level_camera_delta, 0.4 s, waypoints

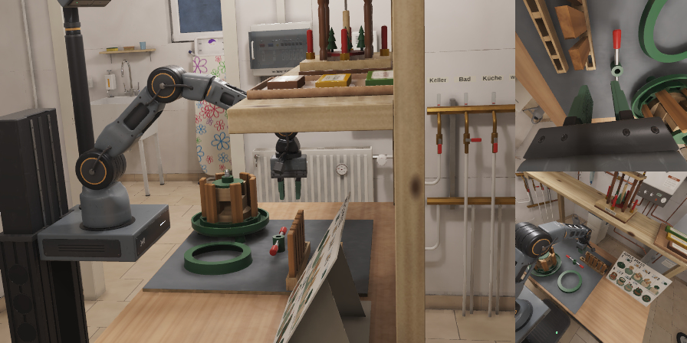R 61 472 1759, -1 100 0, -99 -1 11, 32. Base. Camera 657, -1 22 97, 100 6 0

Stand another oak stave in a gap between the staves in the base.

R521508450500508499500 B500500500
